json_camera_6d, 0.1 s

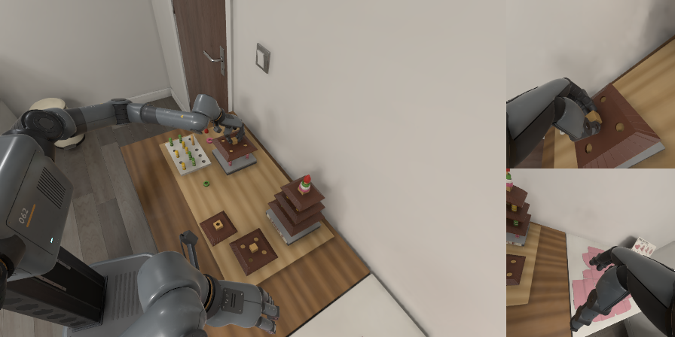R -23 282 505, -5 64 76, 100 8 0, 96, tips 17 -13 122, 29 106 123, 6 107 125, -18 107 121. L -79 -124 1049, -4 63 78, -86 38 -35, 18, tips 17 -29 124, 25 -64 125, 6 -63 125, -14 -43 56. Base. Camera 1664, 5 -64 -77
{"right": {"position": [-0.023, 0.282, 0.505], "rotation": [0.059, -0.762, 0.645, 0.997, 0.076, -0.001], "gripper": 0.096, "thumb": [0.017, -0.013, 0.122], "index": [0.029, 0.106, 0.123], "middle": [0.006, 0.107, 0.125], "ring": [-0.018, 0.107, 0.121]}, "left": {"position": [-0.079, -0.124, 1.049], "rotation": [0.515, 0.678, -0.525, -0.856, 0.380, -0.351], "gripper": 0.018, "thumb": [0.017, -0.029, 0.124], "index": [0.025, -0.064, 0.125], "middle": [0.006, -0.063, 0.125], "ring": [-0.014, -0.043, 0.056]}, "base": [0.000, 0.000, 0.000]}

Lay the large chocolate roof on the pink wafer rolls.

{"right": {"position": [-0.023, 0.282, 0.505], "rotation": [0.059, -0.762, 0.645, 0.997, 0.076, -0.001], "gripper": 0.096, "thumb": [0.017, -0.013, 0.122], "index": [0.029, 0.106, 0.124], "middle": [0.006, 0.107, 0.125], "ring": [-0.018, 0.107, 0.121]}, "left": {"position": [-0.080, -0.123, 1.051], "rotation": [0.492, 0.696, -0.523, -0.870, 0.370, -0.326], "gripper": 0.003, "thumb": [0.018, -0.038, 0.121], "index": [0.025, -0.060, 0.124], "middle": [0.006, -0.060, 0.124], "ring": [-0.013, -0.043, 0.056]}, "base": [0.000, 0.000, 0.000]}
